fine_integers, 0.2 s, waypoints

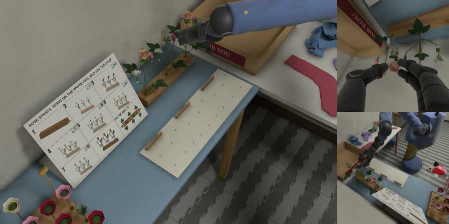R 262 -1079 267, -3 -77 -64, 99 7 -13, 23, tips 0 -23 176, 15 21 178, -15 24 178. Base. Camera 730 -60 1183, -22 -58 -78, -94 35 0
26151,-107922,26736,16129,18318,-8944,2318,0,-2321,17647,1517,2122,17832,-1517,2373,17812,0,0,0

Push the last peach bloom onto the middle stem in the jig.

28352,-109285,28573,13322,18351,-8952,851,0,-2011,17560,1517,1788,17732,-1517,2128,17754,1,3,-2
